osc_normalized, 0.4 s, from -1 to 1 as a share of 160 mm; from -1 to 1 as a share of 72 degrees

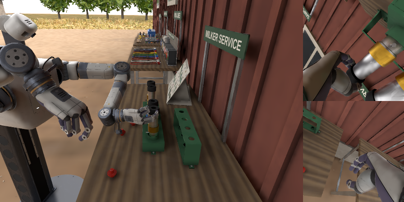R 504 -305 334, -1 -1 -100, 100 0 -1, 24, tips 15 27 124, 24 66 125, 6 67 125, -10 40 66, -21 39 59. L 634 97 210, 70 68 22, -70 71 0, 40, tips 15 -18 124, 24 -73 125, 6 -73 125, -10 -43 55, -22 -42 50. Base. Camera 797 -679 641, -20 88 -43, 97 22 1

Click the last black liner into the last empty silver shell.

[0.000, 0.000, 0.000, 0.000, 0.000, 0.000, 0.49, 0.000, 0.000, 0.000, 0.000, 0.000, 0.000, 0.000, 0.000, 0.000, 0.000, 0.000, 0.000, 0.000, 0.000, 0.000, 0.000, 0.000, -0.010, 0.000, 0.000, 0.000, 0.44, 0.020, -0.109, -0.079, -0.005, 0.061, -0.031, -0.003, 0.063, -0.033, 0.000, 0.000, 0.000, 0.000, 0.000, 0.000, 0.000, 0.000, 0.000]
